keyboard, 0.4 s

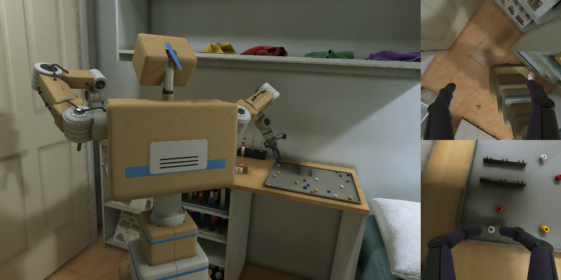R 408 489 1489, 46 88 -13, -27 0 -96, 27, tips 0 -22 130, 0 21 130. L -494 385 1252, 0 100 0, 91 0 41, 126, tips 0 75 146, 0 -74 147. Base. Camera 521, 1 25 97, 100 -5 0

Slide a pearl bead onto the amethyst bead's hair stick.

R> f9 s1
